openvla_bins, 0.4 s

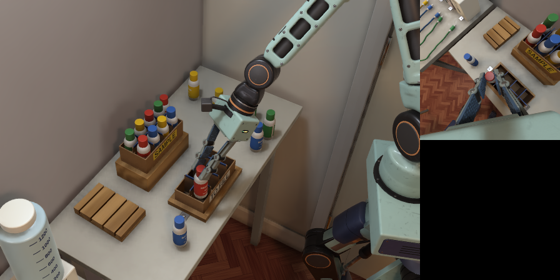R -16 66 1294, -46 76 46, -50 -65 57, 23. Camera 1153, 3 -68 -74

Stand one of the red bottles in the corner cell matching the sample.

127 152 155 128 128 128 31
